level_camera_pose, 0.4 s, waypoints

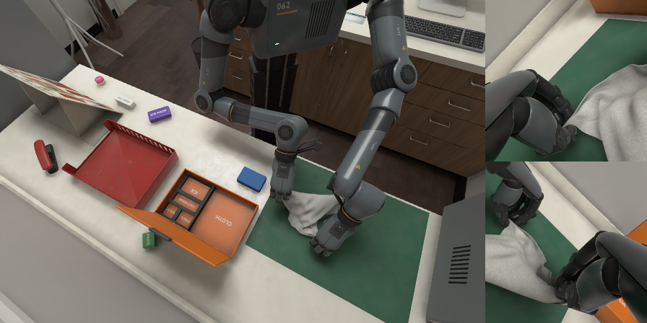R 95 731 246, -1 99 -11, -24 -10 -97, 0, tips 16 47 119, 24 52 124, 6 56 125, -13 48 121. L 206 785 114, -1 100 -1, 66 1 75, 8, tips 17 -39 121, 25 -62 123, 6 -66 124, -14 -63 121. Base. Camera 800, -5 89 45, 100 5 0
R524683311499599489476490403000t500500500i500500500m500500500r500500500 L552696279499600499566501575008t500500500i500500500m500500500r500500500 B500500500

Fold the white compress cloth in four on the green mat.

Rt505523487i498482491m500488494 L552696278499600499566501575000t503478490i499514496m500510498r500503500
